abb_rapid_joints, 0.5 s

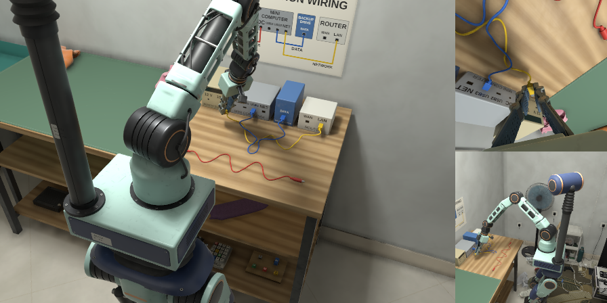R joints 15 48 18 97 18 22 -73, 625 72 84, 27 32 -91, -80 60 -3, 14. Torso joints 406. Base. Camera -594 -387 917, 74 27 -62, 36 -93 2
MoveAbsJ [14.9,48.4,17.8,97.2,17.7,21.8,-73.4], vmax, fine, tool0;
g_MoveTo 13.8;
Set_torso [406.2];
Set_base [0.0,0.0,0.0];

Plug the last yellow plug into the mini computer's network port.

MoveAbsJ [12.1,45.1,10.8,101.2,24.1,14.5,-59.7], vmax, fine, tool0;
g_MoveTo 0.0;
Set_base [-0.1,0.0,0.0];
